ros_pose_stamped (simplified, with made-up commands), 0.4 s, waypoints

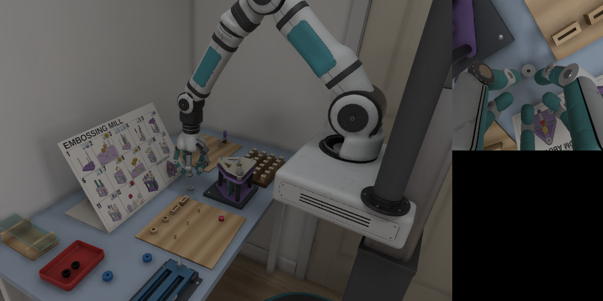R 552 28 91, -2 1 -100, 98 19 -1, 39, tips 0 -27 146, 26 -8 146, 16 22 146, -16 22 146, -26 -8 146. Base. Camera -65 792 686, 47 -75 -46, -83 -55 5
pose: {position: {x: 0.5525, y: 0.0282, z: 0.0909}, orientation: {x: -0.636, y: -0.772, z: 0.002, w: 0.008}}
gripper: {position: 0.0389}
thumb: {thumb_x: 0.0000, thumb_y: -0.0274, thumb_z: 0.1461}
index: {index_x: 0.0257, index_y: -0.0082, index_z: 0.1463}
middle: {middle_x: 0.0162, middle_y: 0.0225, middle_z: 0.1463}
ring: {ring_x: -0.0160, ring_y: 0.0221, ring_z: 0.1461}
little: {little_x: -0.0259, little_y: -0.0084, little_z: 0.1462}
base: {forward: 0.0000, left: 0.0000, turn_left: 0.000}

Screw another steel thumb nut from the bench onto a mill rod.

pose: {position: {x: 0.5556, y: 0.0290, z: 0.0266}, orientation: {x: -0.586, y: -0.810, z: -0.001, w: 0.002}}
gripper: {position: 0.0386}
thumb: {thumb_x: 0.0000, thumb_y: -0.0264, thumb_z: 0.1461}
index: {index_x: 0.0247, index_y: -0.0082, index_z: 0.1463}
middle: {middle_x: 0.0152, middle_y: 0.0215, middle_z: 0.1463}
ring: {ring_x: -0.0150, ring_y: 0.0211, ring_z: 0.1461}
little: {little_x: -0.0249, little_y: -0.0084, little_z: 0.1462}
base: {forward: -0.0001, left: 0.0001, turn_left: 0.000}
